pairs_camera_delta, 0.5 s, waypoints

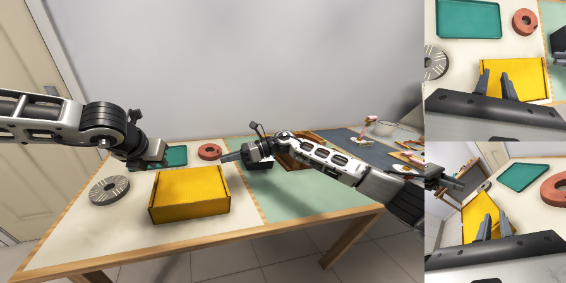R 44 62 513, -93 29 22, 17 -19 97, 18. L -160 66 425, 11 45 89, 99 1 -12, 26. Base. Camera 430, 0 -87 -50

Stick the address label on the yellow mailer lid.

R: position x=+49 y=+13 z=-25 rotation rx=-17.7 ry=+9.1 rz=+21.0 grip=+9 | L: position x=-25 y=-14 z=+6 rotation rx=+0.0 ry=-3.1 rz=+1.6
